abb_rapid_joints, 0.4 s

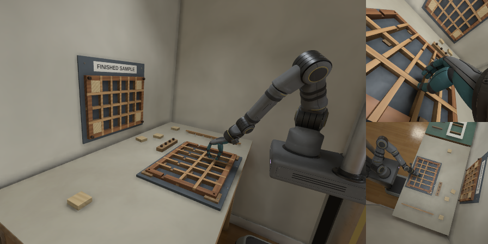R joints -75 40 -52 137 -19 -19 67, 421 117 856, 4 6 -100, 99 -10 4, 21, tips 13 23 105, 20 56 105, 6 55 105. Torso joints 582. Base. Camera 247 910 1236, 39 -88 -27, -90 -43 9
MoveAbsJ [-75.0,40.1,-51.7,137.5,-18.7,-18.7,66.5], vmax, fine, tool0;
g_MoveTo 20.6;
Set_thumb [13.0,22.5,104.7];
Set_index [19.8,56.0,105.4];
Set_middle [5.8,55.4,105.2];
Set_torso [581.8];
Set_base [0.0,0.0,0.0];

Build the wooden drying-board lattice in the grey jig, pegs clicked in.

MoveAbsJ [-63.1,39.4,-53.0,135.1,-16.5,-10.5,69.3], vmax, fine, tool0;
g_MoveTo 25.0;
Set_thumb [13.1,19.9,104.7];
Set_index [19.8,58.6,104.9];
Set_middle [5.8,57.9,105.1];
Set_base [-0.1,0.0,0.0];
